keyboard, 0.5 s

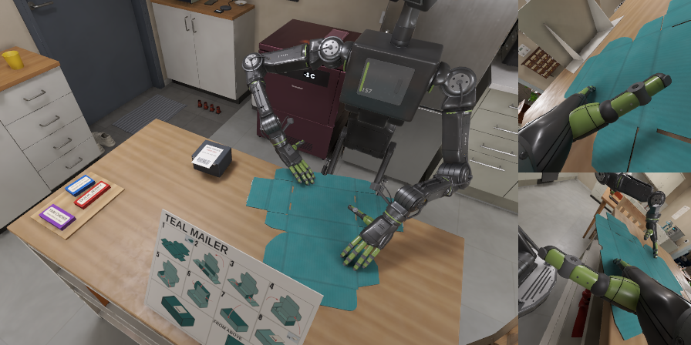R 156 867 857, 2 100 -3, 75 -4 -66, 96, tips 123 19 41, 27 143 97, 3 155 100, -18 145 97, -39 125 83. L 367 868 513, -4 100 -2, 80 5 60, 96, tips 123 -19 41, 27 -144 96, 4 -156 99, -25 -144 98, -38 -123 85. Base. Camera 1702, 2 71 70, 100 -3 0

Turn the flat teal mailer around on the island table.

R> a24 r37 s15 e10 middle -5 6 -5 L> d36 r37 w25 e12 middle -8 -5 -4 ring 13 -5 -4
